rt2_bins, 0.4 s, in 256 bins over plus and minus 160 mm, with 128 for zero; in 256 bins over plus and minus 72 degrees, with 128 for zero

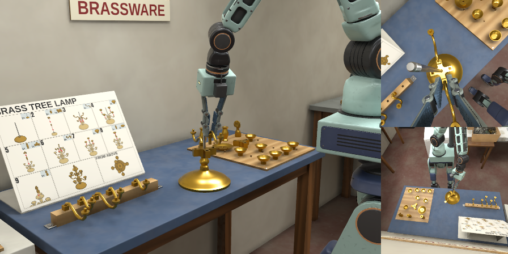R 428 155 172, 25 -17 -95, -58 -82 0, 13. Base. Camera -272 1116 460, 61 -76 -23, -78 -63 -1

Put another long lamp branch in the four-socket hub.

0 130 130 124 128 128 128 254 128 128 128
